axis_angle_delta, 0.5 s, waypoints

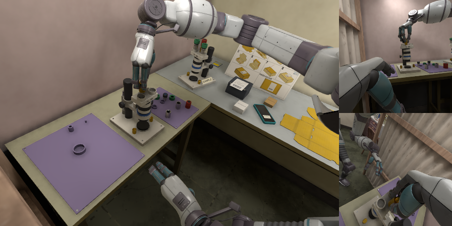R 693 -178 237, 2 1 -100, -17 98 1, 15, tips 22 38 153, 34 73 154, 9 73 155. L 458 18 31, 32 -60 -73, -89 9 -46, 119, tips 21 14 152, 30 -130 154, 6 -130 154. Base. Camera 402 366 636, 22 -72 -65, -91 -39 13

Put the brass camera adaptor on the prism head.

right position: 0.0 0.0 -0.6; rotation: 0.03 0.97 -0.26 0.1; gripper: 0.0; thumb: 0.1 1.5 -0.4; index: -0.1 -0.5 -0.2; middle: -0.1 -1.0 -0.5
left thumb: 0.0 0.0 0.0; index: 0.0 0.0 0.0; middle: 0.0 0.0 0.0
base: 0.0 0.0 0.0
